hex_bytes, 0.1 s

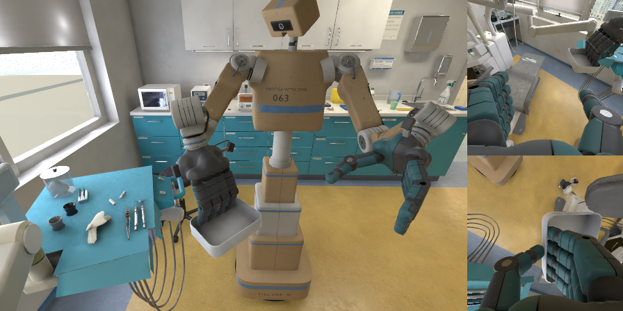R -60 407 478, 20 96 -19, 61 -28 -74, 0, tips 0 -14 180, 43 9 183, 14 9 183, -14 9 183, -43 9 183. L 310 319 422, -71 53 -46, -58 -8 81, 146, tips 0 87 180, 43 -84 184, 14 -84 184, -14 -84 184, -43 -84 184. Camera 490, 0 45 89, 100 0 0

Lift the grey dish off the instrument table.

85A91384D7F57EC852FFF8008008008008008008008008008008008008008008008188739027F180586B115800800800800800800800800800800800800800800800
